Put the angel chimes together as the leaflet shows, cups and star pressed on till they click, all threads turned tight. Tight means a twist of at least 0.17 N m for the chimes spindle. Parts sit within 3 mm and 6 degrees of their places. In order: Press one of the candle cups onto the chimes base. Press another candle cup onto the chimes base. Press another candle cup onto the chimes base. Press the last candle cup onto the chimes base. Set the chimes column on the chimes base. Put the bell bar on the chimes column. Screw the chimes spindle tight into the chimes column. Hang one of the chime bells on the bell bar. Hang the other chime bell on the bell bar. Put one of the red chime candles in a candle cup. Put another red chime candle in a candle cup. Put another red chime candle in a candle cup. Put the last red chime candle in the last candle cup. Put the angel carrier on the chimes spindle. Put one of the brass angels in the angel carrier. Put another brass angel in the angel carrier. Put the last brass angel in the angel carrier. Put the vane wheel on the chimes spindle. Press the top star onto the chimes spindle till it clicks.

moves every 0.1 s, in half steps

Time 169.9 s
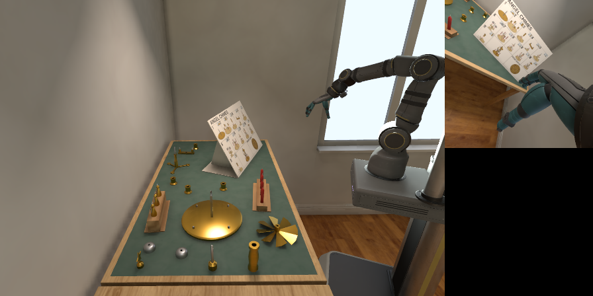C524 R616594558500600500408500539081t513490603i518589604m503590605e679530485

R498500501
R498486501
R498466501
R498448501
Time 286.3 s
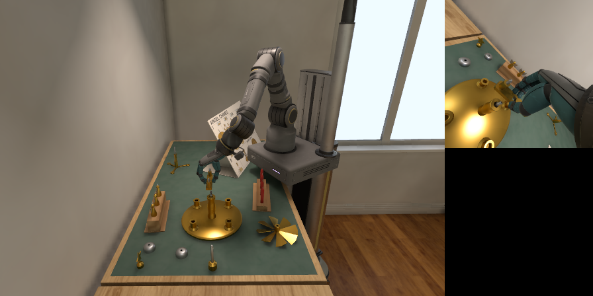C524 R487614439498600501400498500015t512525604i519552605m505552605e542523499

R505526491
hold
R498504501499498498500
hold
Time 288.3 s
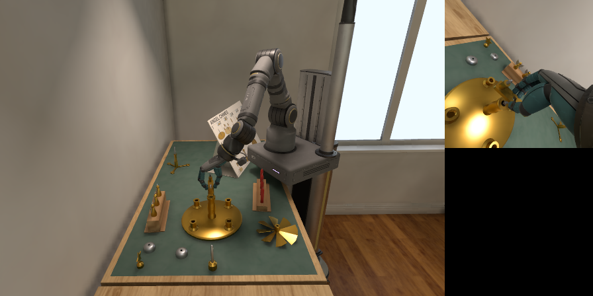C524 R487618438498600501400498496015t512525604i519552605m505552605e541524497

R500516503504502502500
R498514501
R498512501
hold
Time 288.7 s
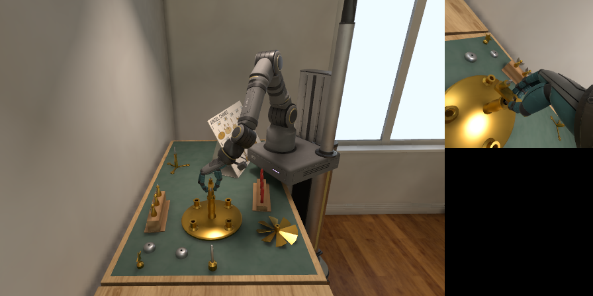C524 R487621438497600503400497496015t512525604i519552605m505552605e540525495

hold
hold
hold
R500510500
R500520500t501512497i500495499m500494498
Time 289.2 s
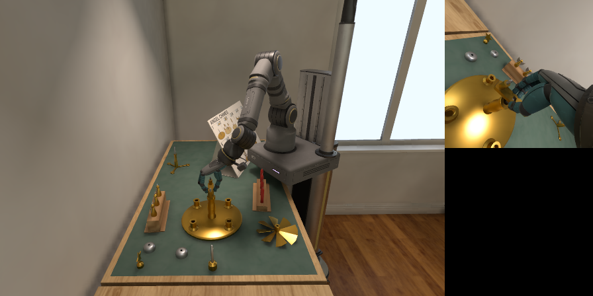C524 R487622438497600503400497496015t512525604i519552605m505553605e540525495

R500526500t500504499i500498499m500498499
R498522501t500499500i500501500m500501500
Rt500499500
Rt500499500i500502500m500502500
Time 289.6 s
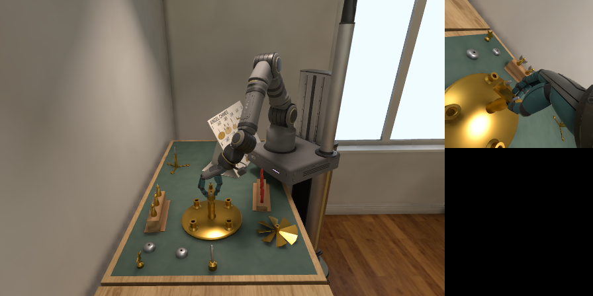C524 R487626438497600503400497496018t512523604i520553605m505554606e539527493

Rt500498500i500503500m500503500
Rt500495500i500505500m500506500
Rt501495500
Rt501498500i500503500
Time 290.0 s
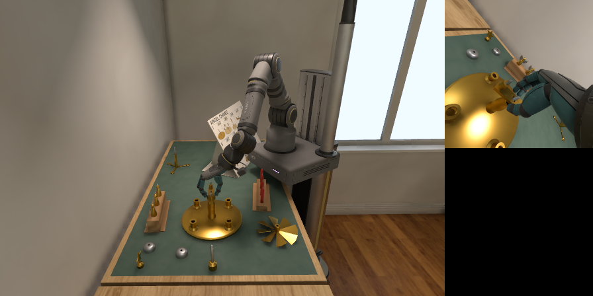C524 R487626438497600503400497496027t512519604i520558605m505559606e539527493

R501490502i500502500
R501472502
R498444501
R498418501
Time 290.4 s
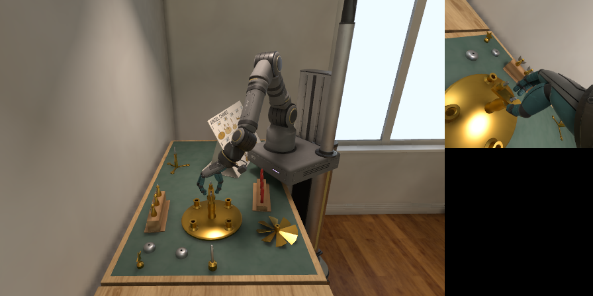C524 R487622438497600503400497497029t512519604i520560605m505560606e540525495

R498394501
R498374501
R498364501
R498360501
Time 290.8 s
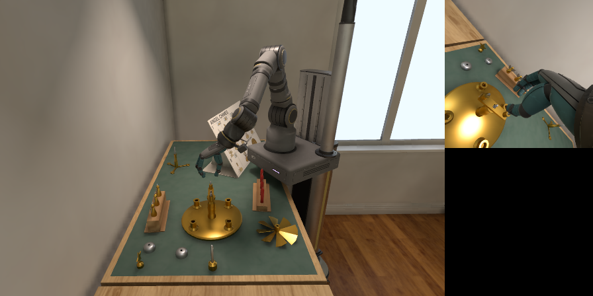C524 R487604438497600503400497496029t512519604i520560605m505560606e546520502

R498364501
R500374500
R498390501
R498408501
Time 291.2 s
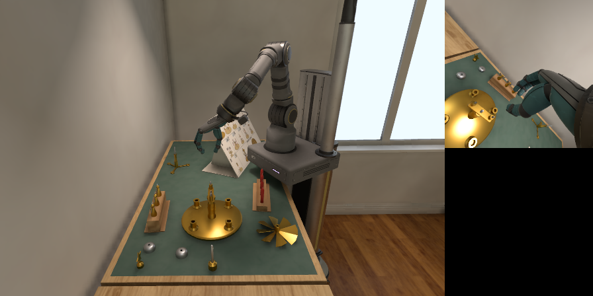C524 R487582438497600503400497496029t512519604i520560605m505560606e551517508

R498432501
R498460501
hold
hold
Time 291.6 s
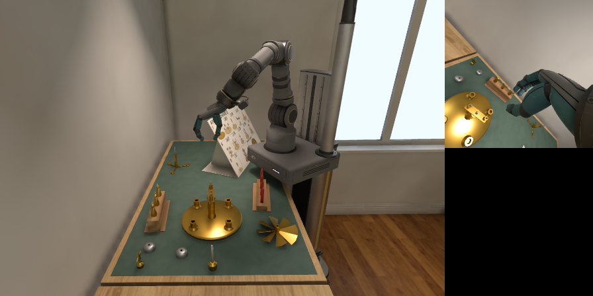C524 R487574438497600503400497496029t512519604i520560605m505560606e552517509

hold
hold
B499502498
B496509491
B491519481
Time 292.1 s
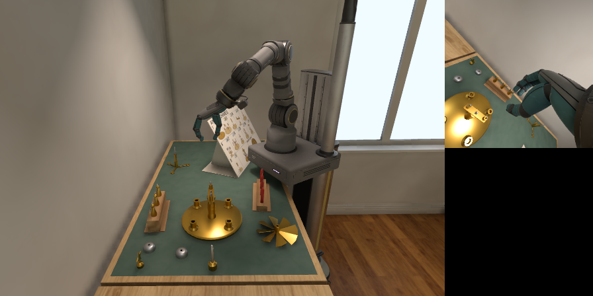C524 R487574439497600503400497498029t512519604i520560605m505560606e553517508

B486531471
B482541461
B479549453
B476556446
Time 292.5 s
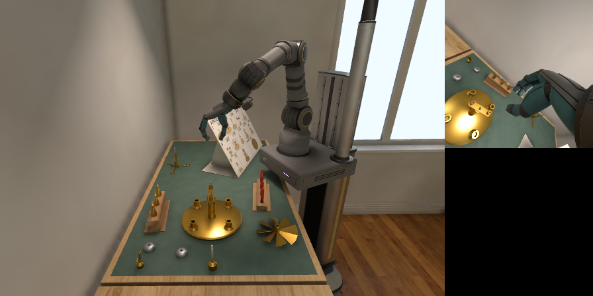C524 R492574438497600503400497509029t512519604i520560605m505560606e564517501

B474562441
B473566438
B473567436
B473566436
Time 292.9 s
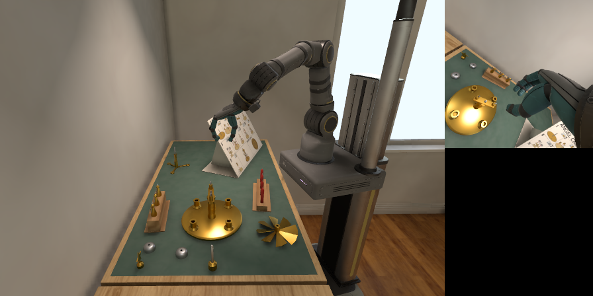C524 R500574436498600504404497526029t512519604i520560605m505560606e581517486

B474564438
B475560442
B477555448
B480547455
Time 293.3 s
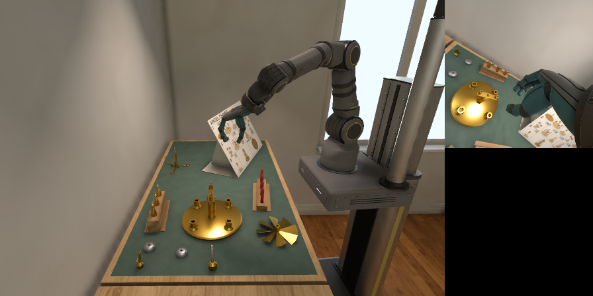C524 R506574433498600504409497541029t512519604i520560605m505560606e594517470

B484538464
B488527473
B492517483
hold
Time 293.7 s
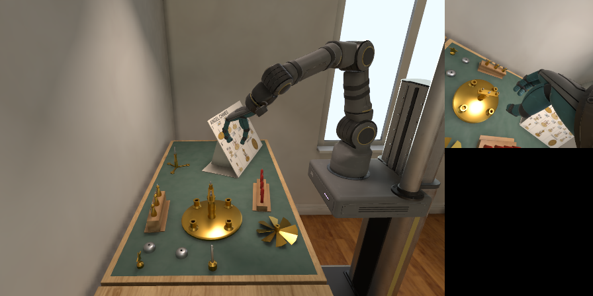C524 R509574432499600504412497547029t512519604i520560605m505560606e600517461

hold
hold
hold
hold
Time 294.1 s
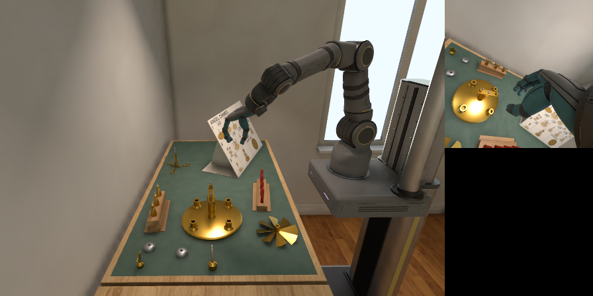C524 R508574432499600504412497547029t512519604i520560605m505560606e600517460

hold
R500506503e500506500
R500516503e500516500
R500530503e500530500
